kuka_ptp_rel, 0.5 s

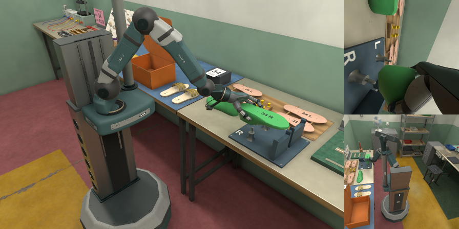R joints -44 29 117 -35 -66, 538 422 137, 85 6 -52, -1 100 9, 56, tips 15 10 124, 25 79 125, 6 84 125. Torso joints 540. Base. Camera 1023 -407 748, -65 52 -55, 64 77 -4

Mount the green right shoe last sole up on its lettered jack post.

PTP_REL {A1 0.10, A2 0.20, A3 -0.22, A4 0.09, A5 0.02}
GRIP(41.1)
SET_base({forward 29.5, left 0.0, turn_left 0.00})
